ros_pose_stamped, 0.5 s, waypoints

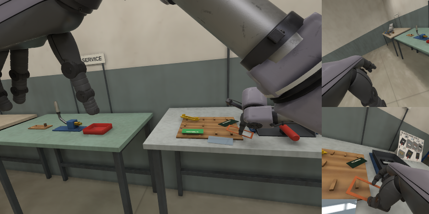R 411 -407 45, 28 -15 -95, -23 -97 8, 19, tips 15 23 124, 23 70 125, 5 45 63, -12 43 56, -28 40 51. L 574 244 331, 23 -8 -97, -87 -46 -17, 96, tips 15 12 123, 26 -105 124, 5 -106 125, -16 -106 122, -40 -102 103. Base. Camera 321 342 371, 55 -79 -26, -83 -55 -10
right_pose: {position: {x: 0.4115, y: -0.4074, z: 0.0455}, orientation: {x: 0.981, y: -0.108, z: 0.151, w: 0.058}}
right_gripper: {position: 0.0194}
right_thumb: {thumb_x: 0.0151, thumb_y: 0.0232, thumb_z: 0.1242}
right_index: {index_x: 0.0226, index_y: 0.0704, index_z: 0.1252}
right_middle: {middle_x: 0.0050, middle_y: 0.0447, middle_z: 0.0629}
right_ring: {ring_x: -0.0118, ring_y: 0.0427, ring_z: 0.0558}
right_little: {little_x: -0.0277, little_y: 0.0400, little_z: 0.0507}
left_pose: {position: {x: 0.5735, y: 0.2442, z: 0.3314}, orientation: {x: -0.847, y: 0.518, z: -0.119, w: 0.027}}
left_gripper: {position: 0.0960}
left_thumb: {thumb_x: 0.0150, thumb_y: 0.0120, thumb_z: 0.1231}
left_index: {index_x: 0.0259, index_y: -0.1054, index_z: 0.1244}
left_middle: {middle_x: 0.0050, middle_y: -0.1062, middle_z: 0.1253}
left_ring: {ring_x: -0.0161, ring_y: -0.1063, ring_z: 0.1217}
left_little: {little_x: -0.0397, little_y: -0.1020, little_z: 0.1032}
base: {forward: 0.0000, left: 0.0000, turn_left: 0.000}

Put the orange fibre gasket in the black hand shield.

right_pose: {position: {x: 0.3325, y: -0.4376, z: 0.0213}, orientation: {x: 0.996, y: -0.077, z: 0.050, w: 0.012}}
right_gripper: {position: 0.0039}
right_thumb: {thumb_x: 0.0162, thumb_y: 0.0326, thumb_z: 0.1223}
right_index: {index_x: 0.0216, index_y: 0.0606, index_z: 0.1227}
right_middle: {middle_x: 0.0050, middle_y: 0.0447, middle_z: 0.0628}
right_ring: {ring_x: -0.0117, ring_y: 0.0428, ring_z: 0.0558}
right_little: {little_x: -0.0275, little_y: 0.0402, little_z: 0.0505}
left_pose: {position: {x: 0.5738, y: 0.2442, z: 0.3316}, orientation: {x: -0.847, y: 0.518, z: -0.119, w: 0.028}}
base: {forward: 0.0000, left: -0.0001, turn_left: 0.000}
